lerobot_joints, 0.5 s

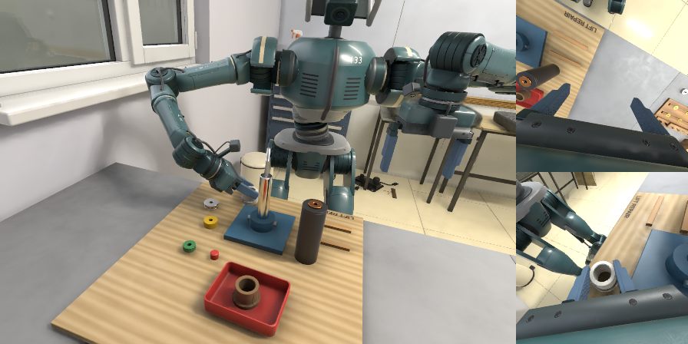R joints 66 66 -90 100 -47 69 -100, 349 -202 45, -33 72 -60, 91 42 0, 40. L joints 103 29 -91 84 -79 96 -125, 510 132 230, 0 0 -100, 0 100 0, 110. Torso joints 343. Base. Camera 1045 -143 456, -89 -6 -45, -10 99 7
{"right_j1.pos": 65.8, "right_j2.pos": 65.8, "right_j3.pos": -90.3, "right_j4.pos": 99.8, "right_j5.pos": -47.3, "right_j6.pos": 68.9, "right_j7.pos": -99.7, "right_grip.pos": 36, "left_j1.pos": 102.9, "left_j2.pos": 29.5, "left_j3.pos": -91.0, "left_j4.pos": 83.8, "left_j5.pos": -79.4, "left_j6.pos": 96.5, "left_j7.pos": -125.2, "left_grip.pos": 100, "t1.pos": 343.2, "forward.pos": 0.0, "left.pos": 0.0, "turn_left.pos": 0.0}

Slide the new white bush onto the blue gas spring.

{"right_j1.pos": 69.0, "right_j2.pos": 68.6, "right_j3.pos": -88.0, "right_j4.pos": 103.9, "right_j5.pos": -46.5, "right_j6.pos": 70.3, "right_j7.pos": -94.4, "right_grip.pos": 27, "left_j1.pos": 102.9, "left_j2.pos": 29.5, "left_j3.pos": -91.0, "left_j4.pos": 83.8, "left_j5.pos": -79.4, "left_j6.pos": 96.5, "left_j7.pos": -125.2, "left_grip.pos": 100, "t1.pos": 343.2, "forward.pos": -0.2, "left.pos": -0.1, "turn_left.pos": 0.0}
